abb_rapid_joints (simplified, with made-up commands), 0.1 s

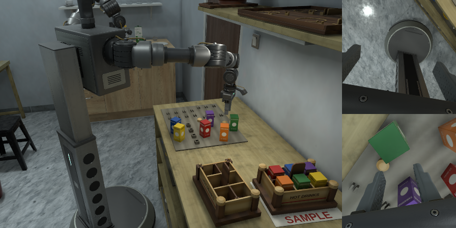R joints 86 41 -108 65 -70 6 5, 591 -436 126, 0 1 -100, -94 -35 0, 43. L joints 136 29 -111 144 -59 25 -155, 338 190 381, 0 0 -100, 0 -100 0, 110. Torso joints 831. Base. Camera -519 -1152 770, 61 65 -46, 72 -69 -2
T_ROB_R: MoveAbsJ [86.2,41.1,-107.9,64.6,-70.3,6.3,4.8], v10, fine, tool0;
T_ROB_R: g_MoveTo 43.4;
T_ROB_L: MoveAbsJ [135.6,28.7,-111.3,144.0,-59.0,25.0,-155.5], v10, fine, tool0;
T_ROB_L: g_MoveTo 110.0;
Set_torso [830.6];
Set_base [0.0,0.0,0.0];

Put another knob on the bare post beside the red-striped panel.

T_ROB_R: MoveAbsJ [82.0,32.8,-109.4,52.2,-67.0,9.1,1.7], v500, fine, tool0;
T_ROB_L: MoveAbsJ [135.6,28.8,-111.3,143.9,-59.0,25.0,-155.5], v10, fine, tool0;
